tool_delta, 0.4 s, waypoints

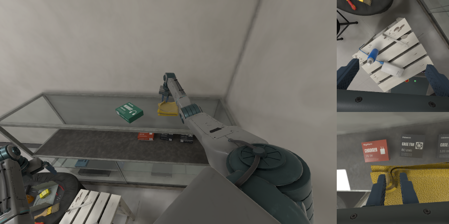R -30 541 830, -19 97 13, 98 20 -7, 23. L -625 626 251, 0 100 0, 75 0 67, 110. Camera 1617, 0 62 78, 100 0 0

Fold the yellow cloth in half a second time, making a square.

R499499501497500500500 L500500500500500500500
